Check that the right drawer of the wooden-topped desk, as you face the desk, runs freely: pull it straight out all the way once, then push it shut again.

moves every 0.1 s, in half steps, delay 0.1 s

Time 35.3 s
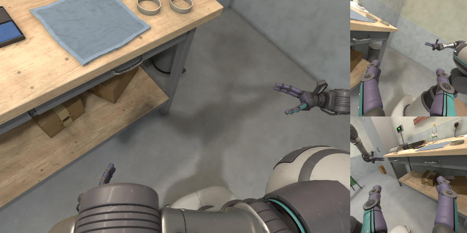C560 R601624338401511499501518598083t500450596i508549597m492549597e687591317 L498622276559512580578464449083t500550596i508451597m492451597e498568251

hold
L500500504499498497500t500496500i500504500m500504500
L500500512499496495500t500493500i500507500m500507500
L500500512499496495500t500490500i500510500m500510500
L500500507t500489500i500510500m500510500
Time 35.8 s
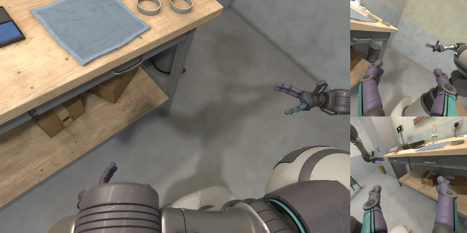C560 R601624338401511499501518598083t500450596i508549597m492549597e687591317 L498622277557511581578461450077t500545596i508456597m492456597e498568251

Lt500491500i500511500m500511500
L500500500t500493500i500511500m500511500
Lt500495500i500511500m500511500
R500502500 L500502500t500495500i500511500m500511500
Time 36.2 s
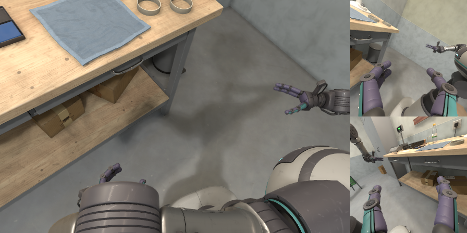C560 R601624338401511499501518598083t500450596i508549597m492549597e687591317 L498622278557511581578461451053t500534596i508469597m492469597e498568251

R500512500e500512500 L500512500t500494500i500511500m500511500e500514500
R500526500e501528498 L500528500t500493500i500505500m500505500e500528500
R500540500e500540500 L500540500t500492500i500505500m500505500e498540499
R500550500e497542505 L500550500t500492500e495548497
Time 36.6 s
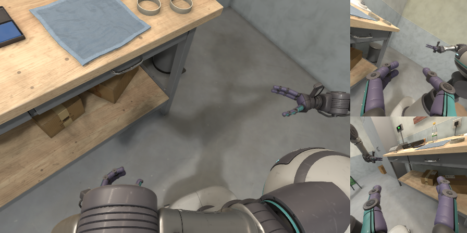C560 R601628338401511499501518598083t500450596i508549597m492549597e687594317 L498626278557511581578461451036t500527597i508479597m492479597e498571251

R500546500e497540505 L500546500t500495500e497546498
R500540500e499538502 L500538500t500496500e500540500
R500538500e500538500 L501536498t500494499i500505499m500505499e502538501
R500540500e500542500 L501540498t500489497i500509498m500509498e500542500
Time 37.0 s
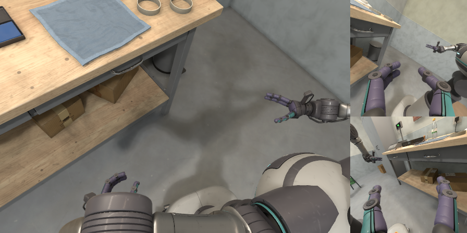C560 R601638338401511499501518598083t500450596i508549597m492549597e687603318 L498636278557511581578461451027t500520597i508482597m492482597e497581251

R500540500e500542500 L500542500t500499500i500500499m500500499e500542500
R500542500e500542500 L500542500i500497500m500497500e500542500
R500542500e500542500 L500540500t500504501e500542500
R500536500e501542498 L500536500e502538501
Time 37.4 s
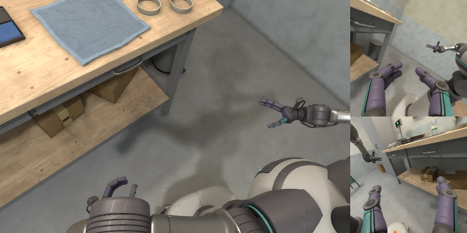C560 R601647338401511499501518598083t500450596i508549597m492549597e687612318 L498646278557511581578461451021t500517596i508484596m492484596e497590251

R500526500e504538493 L500526500e505530503
hold
hold
L500500500
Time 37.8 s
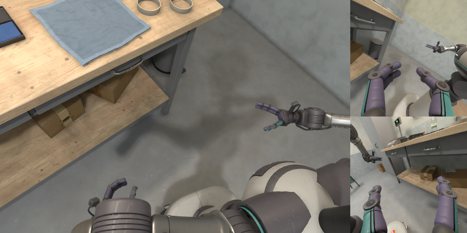C560 R601651338401511499501518598083t500450596i508549597m492549597e687620317 L498650278557511581578461451024t500518596i508483596m492483596e498596251

hold
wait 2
L499502502
L498504508502500501500
L496506518502498504500
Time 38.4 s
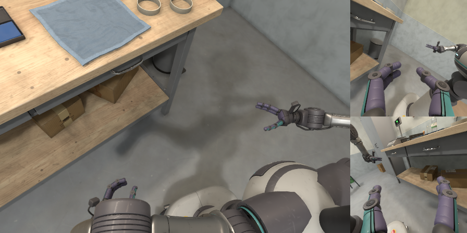C560 R601652338401511499501518598083t500450596i508549597m492549597e687619317 L498650278557511581578461451024t500518596i508483596m492483596e498596251

L493508531503498507500e499506513
L491510541505496508500e497508520
L492514551506494509500e495512520
L490516562507492507500e495514520
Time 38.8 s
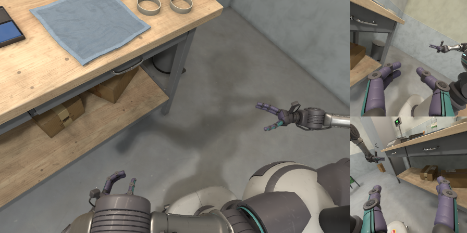C560 R601652338401511499501518598083t500450596i508549597m492549597e687620317 L496652284555511583580465451024t500518596i508483596m492483596e498598254

L489516571510490506500e495518523
L490514581510488506500e496520526
L492512589511486505500e496520526
L497512594511482502500e496524526
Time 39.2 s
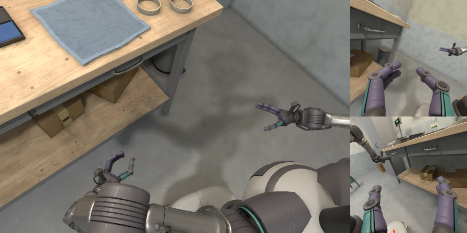C560 R601652338401511499501518598083t500450596i508549597m492549597e687620317 L494655300549508587585473455024t500518596i508483596m492483596e497601259

L497510597511480497500e497528528
L498506599511478493500e497532528
L500504600510474487500e498532527
L502502597509472482500e499534525
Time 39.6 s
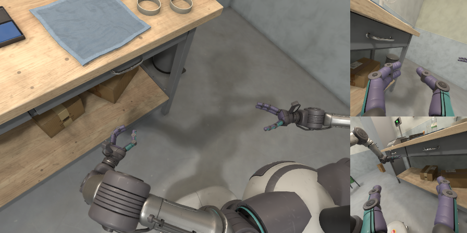C560 R601652338401511499501518598083t500450596i508549597m492549597e687619317 L494657321536499593590475465024t500518596i508483596m492483596e496607265

L502498593507470476500e500536523
L501498587504470470500e501536522
L500498580503470464500e503538523
L498498572502472459500e503536518
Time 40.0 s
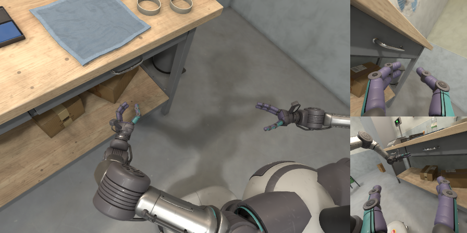C560 R601652338401511499501518598083t500450596i508549597m492549597e687619317 L494657342513490599590460484024t500518596i508483596m492483596e496615270

L498498564499474455500e502538513
L497500555499474452500e503532514
L497502547498478450500e505534510
L497502540497482447500e504532505
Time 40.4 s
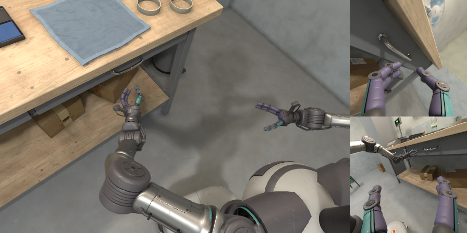C560 R601652338401511499501518598083t500450596i508549597m492549597e687620317 L493658356489491599573432502024t500518596i508483596m492483596e497623274

L495502532497484447500e503530502
L496504526498486450500e504528505
L496504521499490452500e504526498
L497500517500494453500e503524499
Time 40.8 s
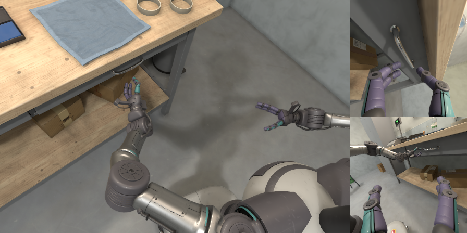C560 R601652338401511499501518598083t500450596i508549597m492549597e687620317 L492659363475501597540409511024t500518596i508483596m492483596e498630275

L494500513503494457500e503520502
L498500511501496463500e503520499
L498498508501496468500e502516497
L495498504502498473500e501510498
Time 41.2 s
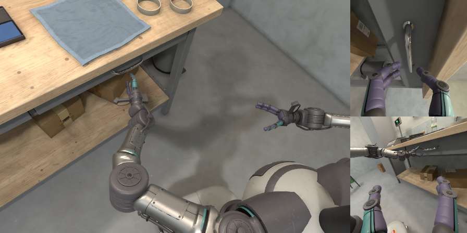C560 R601652338401511499501518598083t500450596i508549597m492549597e687620317 L491659367473509596509401512024t500518596i508483596m492483596e498634274

L496498502503498480500
L499498502501498487500e502510501
L499498502502500492500
hold
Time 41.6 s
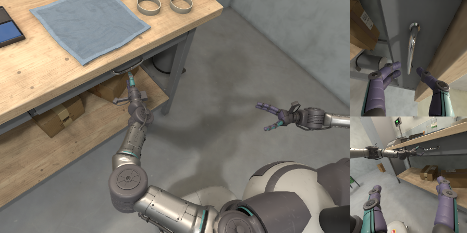C560 R601652338401511499501518598083t500450596i508549597m492549597e687620317 L490659368473513595493401511024t500518596i508483596m492483596e499636274

L500498500500500500500
hold
hold
R501500494 L496500507
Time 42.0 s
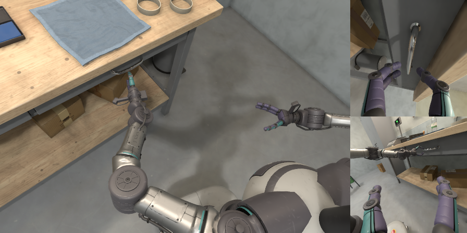C560 R601652338401511499501518598083t500450596i508549597m492549597e687620317 L490659368473512596491401510024t500518596i508483596m492483596e499637274

R506500487 L492502516
R510500480 L488504528
R509500473 L482504533
R510498469e526550453 L480504532
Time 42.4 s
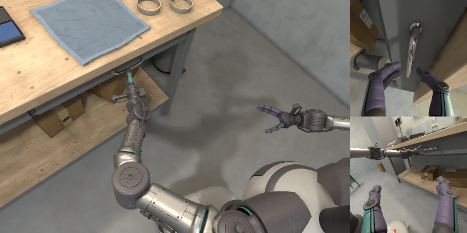C560 R602652336401511499501518598083t500450596i508549597m492549597e689621314 L489659371473512596491401510024t500518596i508483596m492483596e501638277

R511498471e524552449 L485504528
R511500478 L488502523
R507502485 L490502517
R502500492
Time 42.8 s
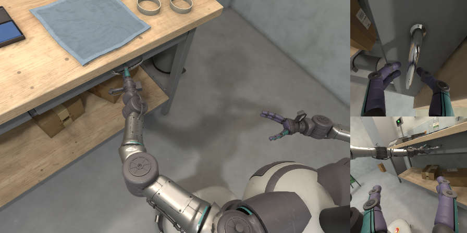C560 R604652330401511499501518598083t500450596i508549597m492549597e693630305 L485660378473512596491401510024t500518596i508483596m492483596e506640284

R502498497 L499502502
hold
R500500500
hold
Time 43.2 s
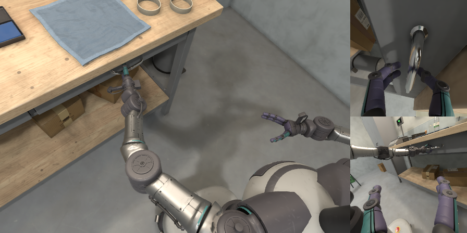C560 R605652329401511499501518598083t500450596i508549597m492549597e694631303 L484661379473512595491401510024t500518596i508483596m492483596e507641285

hold
hold
Le501506498
Le504512498
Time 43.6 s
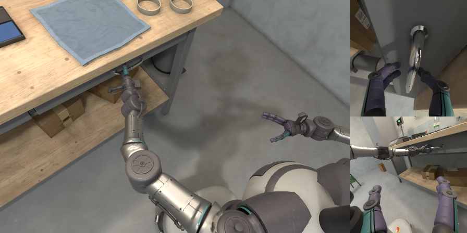C560 R605652329401511499501518598083t500450596i508549597m492549597e694631303 L484661379473512595491401510024t500518596i508483596m492483596e507641285

L500498500501500498500e504514498
Le504514498
hold
hold
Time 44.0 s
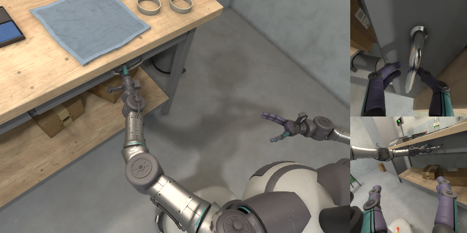C560 R605652329401511499501518598083t500450596i508549597m492549597e694631303 L484661379473512596491401510024t500518596i508483596m492483596e508644285

hold
Lt500497500i500502501m500502501
Lt500495500i500504501m500504501
Lt500495500i500505500m500505500
Lt500495500i500506500m500506500
Lt500495500i500506500m500506500
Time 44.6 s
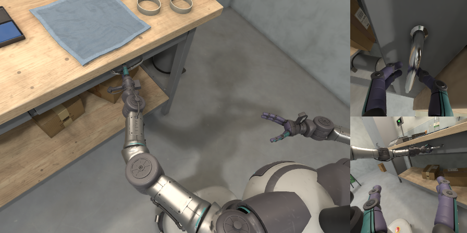C560 R605652329401511499501518598083t500450596i508549597m492549597e694631303 L484661379473512596491401510017t500514596i508486597m492486597e508644285

Lt500495500i500505500m500505500
Lt500495500i500506500m500506500
Lt500495500i500506500m500506500
Lt500495500i500506500m500506500
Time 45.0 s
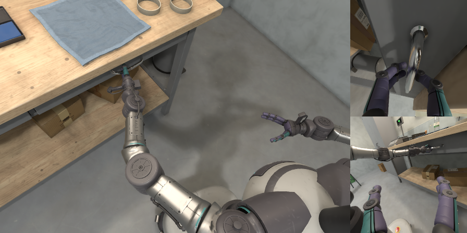C560 R605652329401511499501518598083t500450596i508549597m492549597e694631303 L484661379473512596491401510005t500508596i508492597m492492597e508644285

Lt500496499i500504499m500504499
Lt500485491i500513493m500513493
Lt500475479i500521485m500521485
Lt500472472i500523481m500523481
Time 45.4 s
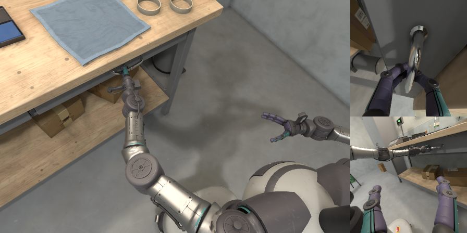C560 R605652329401511499501518598083t500450596i508549597m492549597e694631303 L484661379473512596491401510000t500503595i508499596m492499596e508644285

Lt500480483i500514490m500514490
Lt500482482i500511492m500513491
L503502495t500485485m500511492
L513500487501500503500t500495498i500504499m500505498
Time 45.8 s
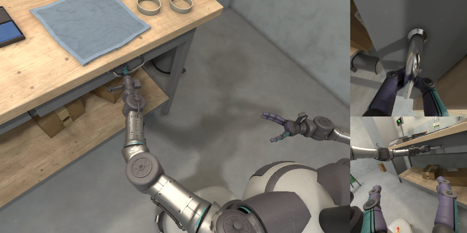C560 R605652329401511499501518598083t500450596i508549597m492549597e694631303 L484660379473512596491401510000t500487584i508512587m492512588e508644285

L525500475504500505500t500490495i500513490m500513490
L539502458507502507500t500489493i500514489m500515489
L551502444511502509500t500487488i500514488m500515487
L563502431514502511500t500486485i500511491m500515487
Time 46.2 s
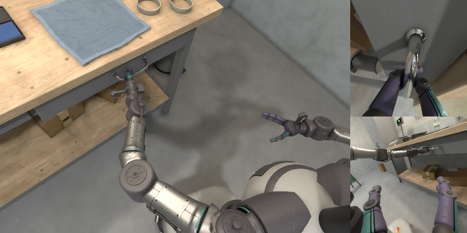C560 R605652329401511499501518598083t500450596i508549597m492549597e694631303 L489660374473509596494400507000t500485585i508515587m492512589e504645278

L572500420515502514500
L577500416517502515500e489522434
L577500416517500515500t500488487m500512490e496522441
L575500415517500515500t500490490i500507494e499518448
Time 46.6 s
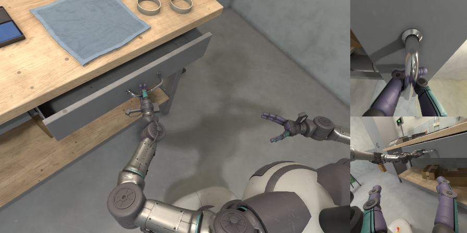C560 R605652329401511499501518598083t500450596i508549597m492549597e694631303 L503660358474496596504400497000t500482583i508519585m492517587e499648265

L575500415518502513500m500508492
L577502416517502515500i500507493m500509491
L575502415517502515500t500490489
L575502415517502515500t500489488
